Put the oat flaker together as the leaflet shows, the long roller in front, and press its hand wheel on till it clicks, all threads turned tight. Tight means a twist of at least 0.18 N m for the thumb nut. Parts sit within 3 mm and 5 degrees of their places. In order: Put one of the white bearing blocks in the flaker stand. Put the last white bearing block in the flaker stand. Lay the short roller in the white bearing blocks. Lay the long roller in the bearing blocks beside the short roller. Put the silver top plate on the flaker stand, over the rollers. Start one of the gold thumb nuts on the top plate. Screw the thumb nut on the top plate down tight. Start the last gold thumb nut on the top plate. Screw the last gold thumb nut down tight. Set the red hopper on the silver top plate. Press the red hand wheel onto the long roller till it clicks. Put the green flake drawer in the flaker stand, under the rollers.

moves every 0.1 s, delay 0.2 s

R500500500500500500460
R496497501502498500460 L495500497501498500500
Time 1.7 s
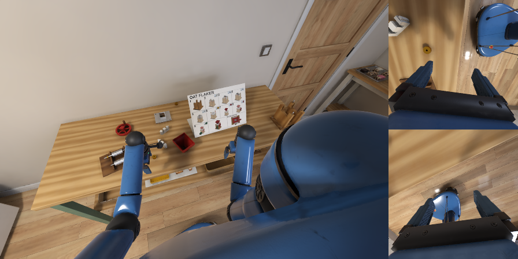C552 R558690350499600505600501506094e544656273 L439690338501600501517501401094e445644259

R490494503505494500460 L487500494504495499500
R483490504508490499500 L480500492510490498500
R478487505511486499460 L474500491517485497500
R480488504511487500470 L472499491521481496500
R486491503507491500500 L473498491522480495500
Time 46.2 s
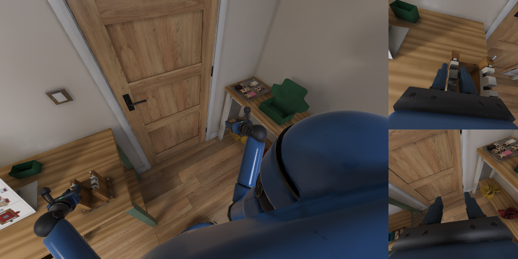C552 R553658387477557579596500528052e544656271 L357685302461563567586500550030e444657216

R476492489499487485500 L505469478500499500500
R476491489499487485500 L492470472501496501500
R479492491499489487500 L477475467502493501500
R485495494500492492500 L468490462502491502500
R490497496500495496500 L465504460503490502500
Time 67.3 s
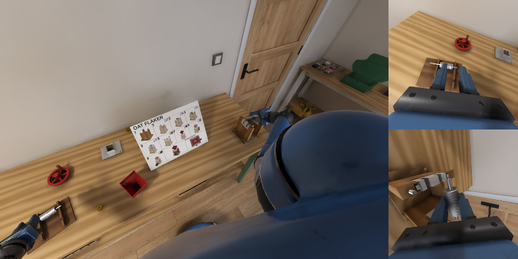C552 R595678419463563569470422555029e573638311 L338673268445557561574500567030e446657213

hold
R497502497500501500500
R494506496
R494507496501501499500
R496507497
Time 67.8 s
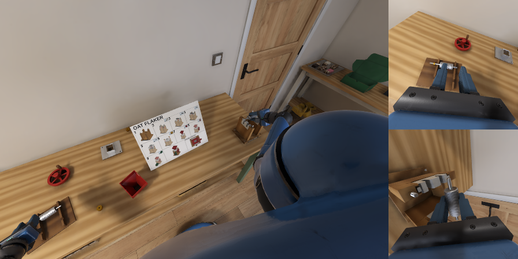C552 R593679418464563569470422556029e571639310 L338672268445557561574500567030e446657213

R498507498
R499506499
R500508500
R500510500
R500509499
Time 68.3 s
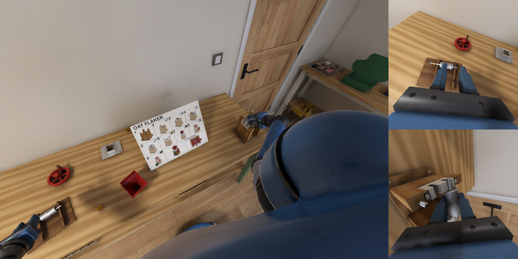C552 R592683417465563569470422555029e570640309 L338673268445557561574500567030e446657213

R500505499
R500502499
hold
hold
hold
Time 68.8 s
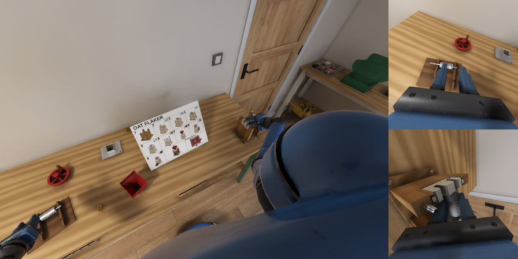C552 R592688417465563569470422555029e571640309 L338673268445557561574500567030e446657213

R500499499500500500510 L500500499500500500522
R500499499500500500508
hold
hold
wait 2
R501499499 L499500501
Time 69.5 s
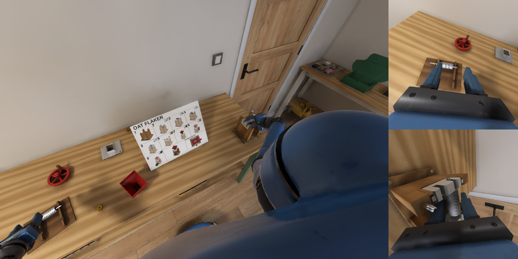C552 R592687417465563569470422555037e571640310 L338673268445557561574500567052e446657213

R504494493 L497505503497503501500
R507487486 L494510505492506503500
R511479478 L492513505486511506500
R514474473 L492514505481516509500
R515472471 L492515504479518509500
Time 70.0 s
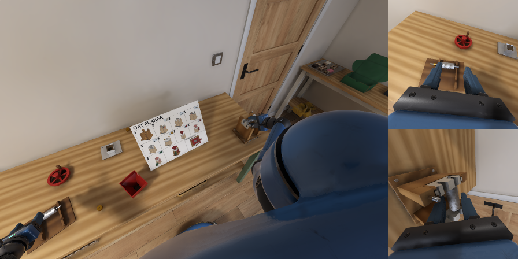C552 R595682411465563569470422555037e570642305 L336676270448562559580511559052e442656214

R513471473501499499500 L492515505478519508500
R502467485504493493500 L492515506479520508500
R491464497507488486500 L492516505479521507500
R483468503509485480500 L492516505480522506500
R480475503511484477500 L491515506481523506500
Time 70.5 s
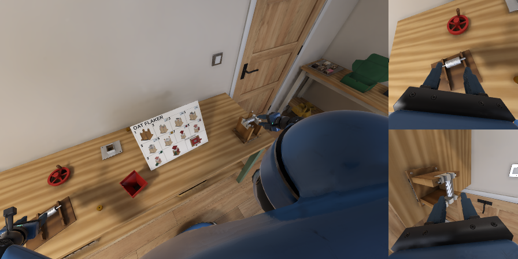C552 R599666401465562570461423549037e570645299 L332684272456575550590539521052e433655218

R476481499512483476500 L491516505481523505500
R474485495511483476500 L492515505481524504500
R477491493510485475500 L492515505482524503500
R482494493510486474500 L492515504484524502500
R483496493510485474500 L492514505486523502500
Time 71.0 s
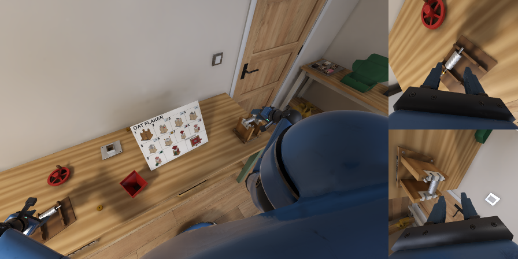C552 R587655400471562573419443517037e564648297 L327693275468587537582545465052e421652223

R482497493509485474500 L493512505488519501500
R481498492508486473500 L494510504492513500500
R480498490507486473500 L495508503496507500500
R479498489506485473500 L497504501498503500500
R478498489505485473500 L499501500
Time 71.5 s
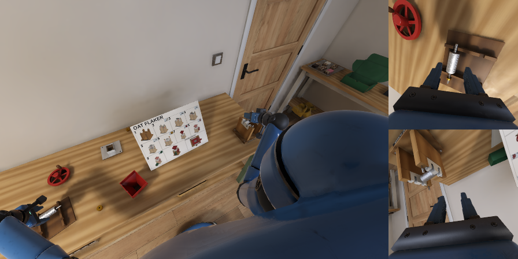C552 R576653395484561577402496482037e553653286 L323701278477594526563535430052e409646230

R477499488505485473500 L500499500
R477500487504485473500
R478501487503485473500
R479501488503484473500
R480501488502484473500
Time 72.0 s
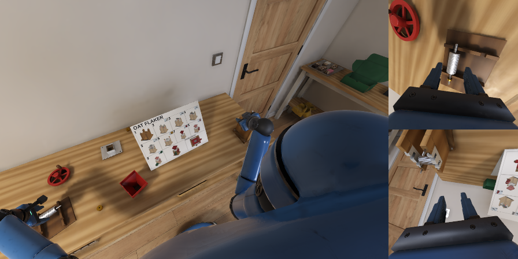C552 R565653389492561579419542460037e547656278 L323701278478594526563534430052e409646230

R481502488502485472500
R482503488501485472500
R483503488500485473500
R484503488500485473500
R485504488500485472500
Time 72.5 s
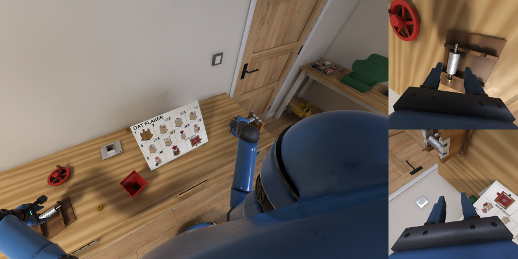C552 R554654383501560580465575444037e543657267 L323701278478594526563534430052e409646230

R483505486499485473500
R481507484498484473500
R482509483497484473500
R484509484497484473500
R486509484497484473500
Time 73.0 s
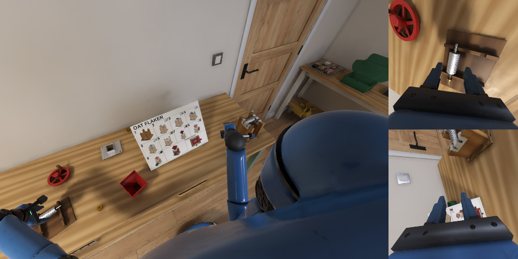C552 R544657375508559580525577441037e543656256 L323701278478594526563534430052e409646230

R488511484496485473500
R490512485496485473500
R491512485495485473500
R491512484494485474500
R490513484494485474500
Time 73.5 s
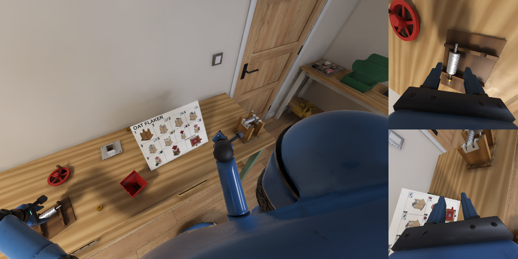C552 R537663365516558580578541454037e548654245 L323701278478594526563534430052e409646230

R490514483495485477500
R489515482496486481500
R490513484497490487500
R493508489498493493500
R496504495
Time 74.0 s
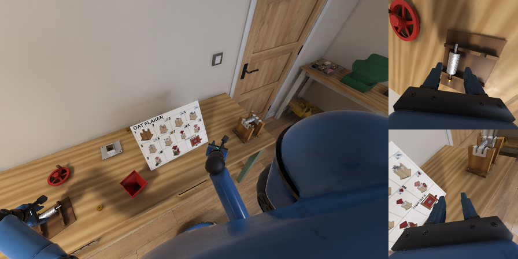C552 R532670357519558580596505473037e554652240 L323701278478594526563534430052e409646230

R498501499500499499500
R500500500500500500500
hold
L500501500500500500487
L498508502
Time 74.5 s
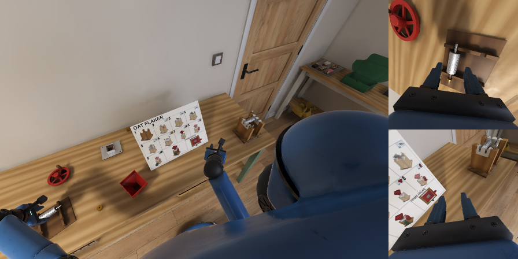C552 R530672355518558580598500478037e557652238 L323701278478594526563534430052e409646230

L496515505
L495519506500500501500
L495519506
L496516505
L497512503
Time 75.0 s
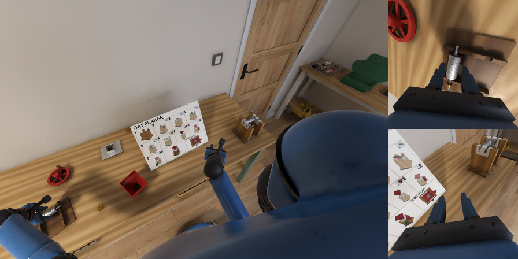C552 R530672355518558580597500478037e556652238 L321708280477594525562534430039e407644232

L499507501
hold
hold
hold
hold
L500500500500500500482
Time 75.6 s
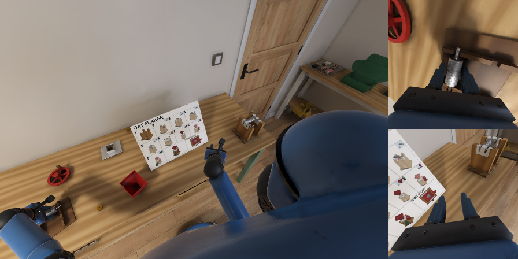C552 R530672355518558580597500478037e556652238 L320712281477594526562535430039e405643233

R500500500
hold
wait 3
L500495500
L500487500
L501477501
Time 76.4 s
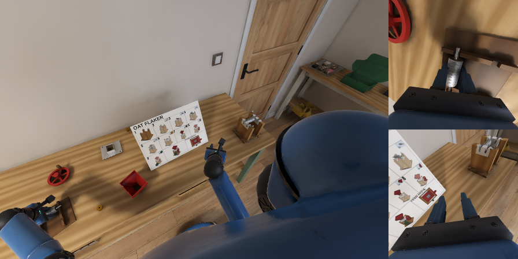C552 R531672355518558580597500478037e557652238 L320712281477594525562534430029e405643233

L505469501500501500500
L512467504500505504500
L521470509499512512500
L528474512497517518500
L530476512496519520500
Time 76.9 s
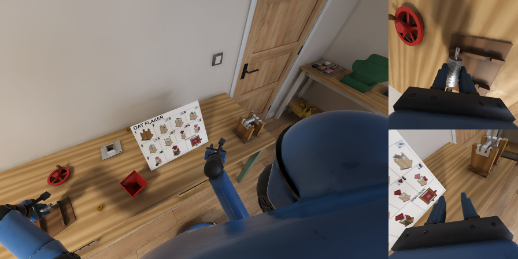C552 R531672355518558580597500478037e557652238 L324699283474593527557537426029e409645232

L529476512495519520500
L529477512494520520500
L530477512492520519500
L531476512490520518500
L533475513488521516500
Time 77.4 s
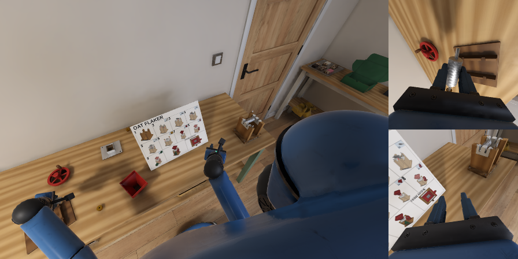C552 R530672355518558580597500478037e557652238 L340686289452582531510541409029e430654225

L535476513487521515500
L534477512487519513500
L531479511489516510500
L524483509492511506500
L516489506496506503500
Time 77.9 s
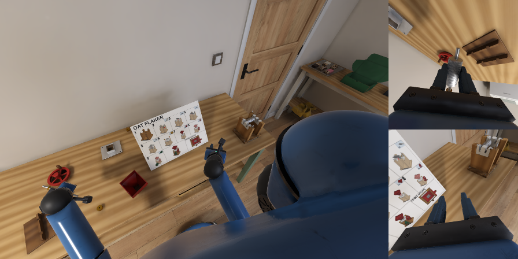C552 R530672355518558580597500478037e556652238 L359673297442574534464514408029e442656220

L508494504499503501500
hold
hold
hold
hold
B500499499
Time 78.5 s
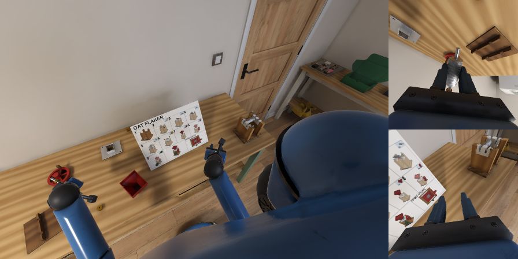C552 R531672355518558580597500478037e557652238 L364670299442574535458509410029e443656219

L501498500 B499495497
B498489494
B498482491
B497477487
B496471484
B495466481
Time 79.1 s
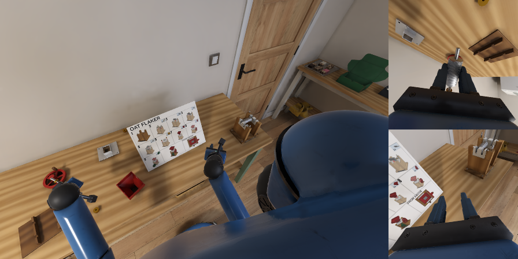C552 R531672355518557580597500478037e558652239 L365670299442574535458510410029e444656220

B495462479
B494458477
B494455475
B493452472
B492449471
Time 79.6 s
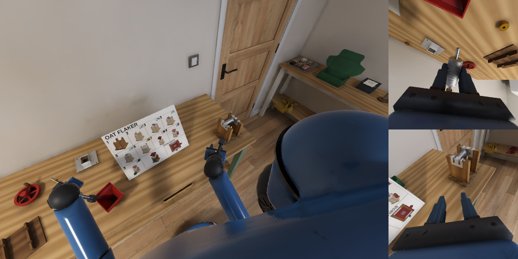C552 R531672355518558580597500478037e557652238 L364670299442574535458509410029e443656220

B492447470
L502498499 B492445470
B492445469
B491445469
B491446469
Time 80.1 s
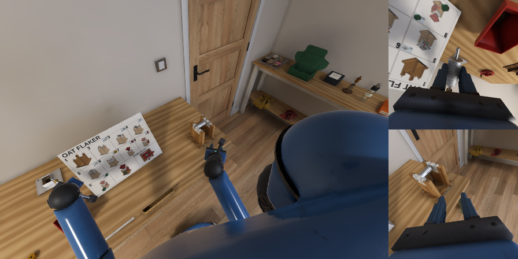C552 R531672355518558580597500478037e557652238 L364670299442574535458509410029e443656219

B492447470
B493449472
B493452473
B493455474
B494458476
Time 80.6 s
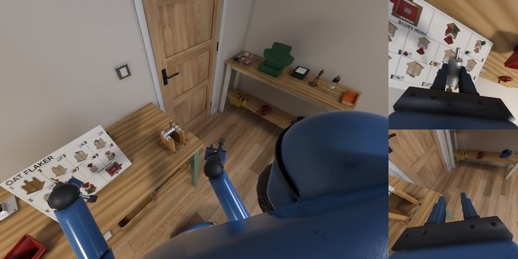C552 R530672355518558580597500478037e559652238 L364670299442574534458509410029e445656221

B495462479
B496467482
B496472485
B497478487
B498483490
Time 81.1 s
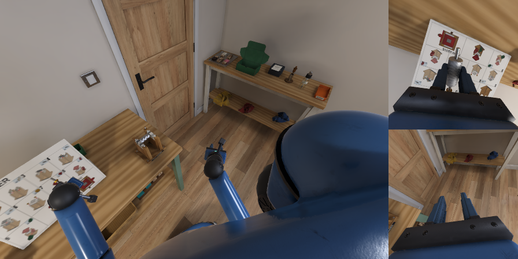C552 R530672355518558580597501478037e556652238 L364670299442573534458509410029e442656219

B499489494
hold
hold
hold
hold
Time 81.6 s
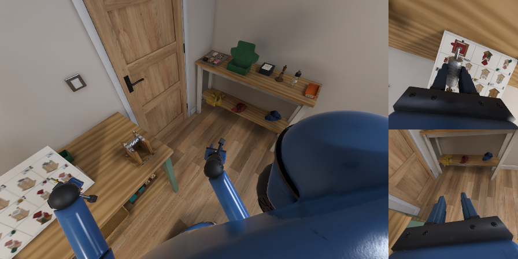C552 R530672354518558580597501478037e556652238 L364670299442573534458509410029e442656219

hold
hold
L508497508500503501500
L514496517498507503500
L521495527495513507500
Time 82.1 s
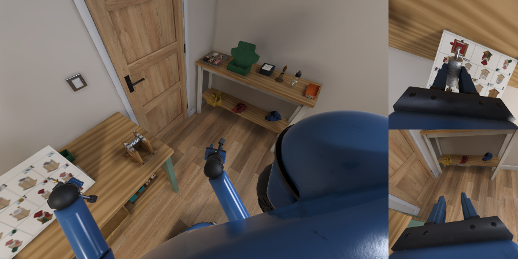C552 R531672355518558580597500478037e557652238 L364670299442574535458509410029e443656220

L527494535491519511500
L529492539489522515500
L529492539488522516500
L530493538487521517500
L530492538487521517500
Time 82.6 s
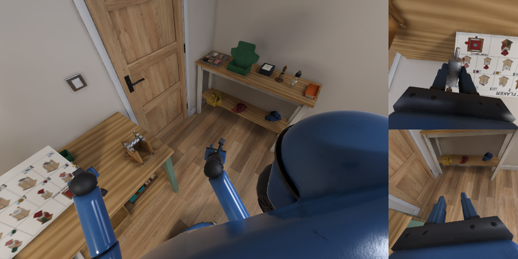C552 R531672355518558580597500478037e557652238 L376668315441569542435490425029e443656224

L530493538486521517500
L529493537485519517500
L528494536485518518500
L526495534484517518500
L525496531482516518500
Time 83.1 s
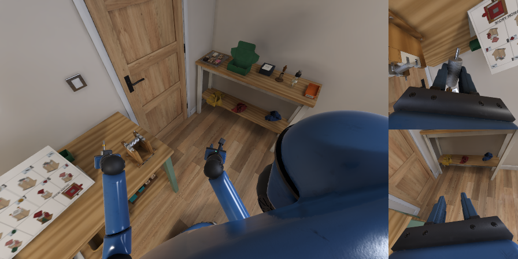C552 R530672355518558580597500478037e557652238 L391665336437562547422450462029e444654234

L524496529482515517500
L526499532484514515500
L528502535486514513500
L527509534486513512500
L524516530487512512500
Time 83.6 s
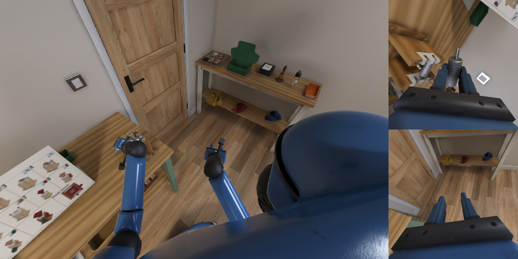C552 R530672355518558580597500478037e557652238 L405664354432556547439421506029e447649249

L517520520491509508500
L509521510496505503500
L504518503
L501513499
L500506498
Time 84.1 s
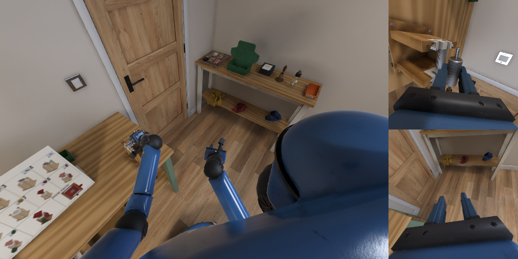C552 R530672354518558580597500478037e556652238 L416674368432554549457416532029e451643259

L500501499
hold
L500499500
hold
hold
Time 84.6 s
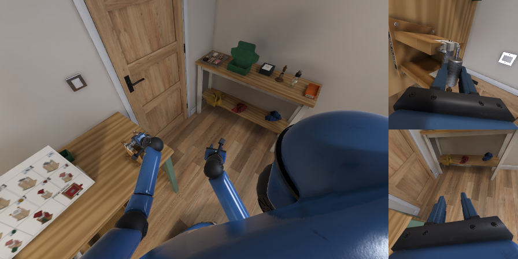C552 R530672355518558580597500478037e557652238 L416677368432554549456416532029e451643260

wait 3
L500498499
hold
L500498499
hold
L501498499
L501499499
L500504498
L498509497
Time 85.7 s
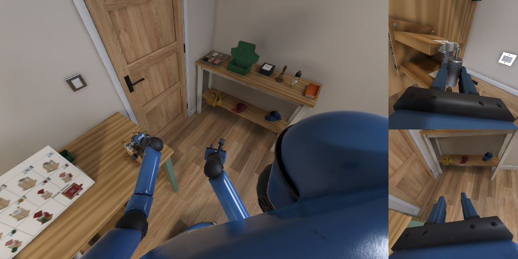C552 R530672355518558580597500478037e557652238 L416676368432554549456416532029e451643259

L498511498
L499509499
L500507499
L501506499
L501508499
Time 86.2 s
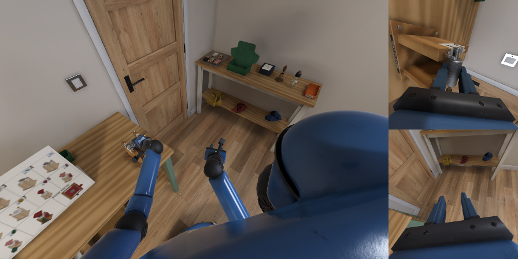C552 R531672355518558580597500478037e557652238 L415682368432554549456416532029e451644259

L501510499
L501509499
L501506499
hold
hold
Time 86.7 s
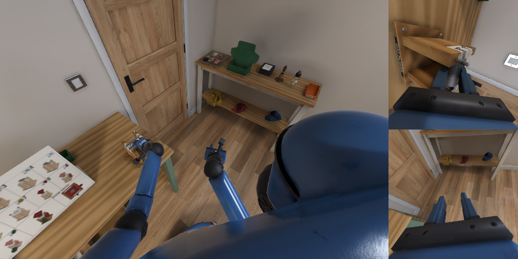C552 R531672355518558580597500478037e557652238 L415687368432554549456416532029e451643259

hold
R500499499500500500538 L500499499500500500510
L500499499500500500508
hold
R501500500
hold
R500500500 L500501500
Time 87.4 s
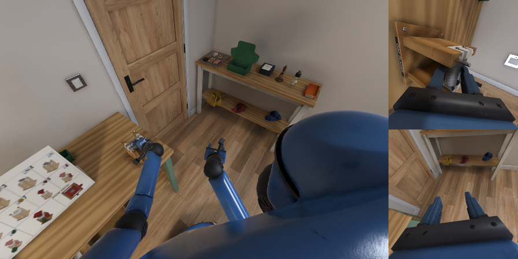C552 R530672355518558580597500478063e556652238 L415687368432554550456416532039e451643260

R500500503 L504498497
R502499509500502502500 L510492493
R504499511501503502500 L517485487
R504499510501502502500 L524479482
R503500507 L525478478501499499500
